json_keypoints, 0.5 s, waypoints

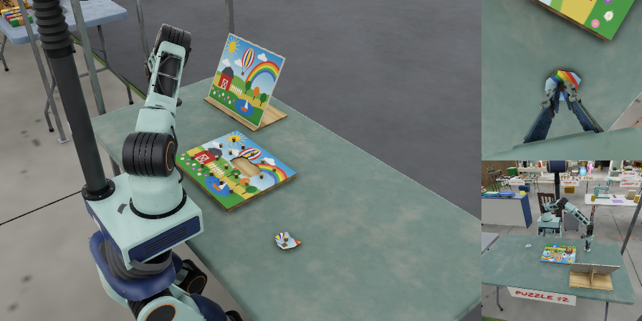R 313 529 32, 0 0 -100, -77 -64 0, 12. Base. Camera -312 -888 1019, 46 66 -59, 81 -59 -3
{"arm": {"points": [312.7, 529.4, 152.0, 325.0, 539.4, 32.0, 300.2, 518.7, 32.0]}, "base": [0.0, 0.0, 0.000]}

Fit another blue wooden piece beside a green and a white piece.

{"arm": {"points": [313.3, 527.4, 168.0, 321.1, 533.3, 48.0, 305.3, 521.0, 48.0]}}
